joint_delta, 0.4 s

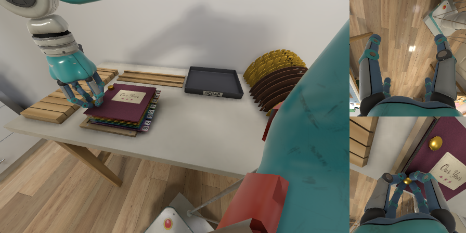R joints 72 28 -76 82 77 -81 -132, 474 -81 43, 0 1 -100, -94 -34 0, 13, tips 0 -14 123, 14 0 123, 0 12 123, -13 0 123. L joints 80 105 -58 110 -67 103 -62, 344 465 347, 0 1 -100, 0 -100 -1, 126, tips 0 73 123, 73 0 123, 0 -73 123, -73 0 123. Torso joints 476. Base. Head -45 46. Camera 133 -57 248, 49 -49 -72, -71 -71 0

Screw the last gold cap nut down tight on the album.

R499500503498499498527488t500513493i483499490m500483490r517499490 B500500500 E501500
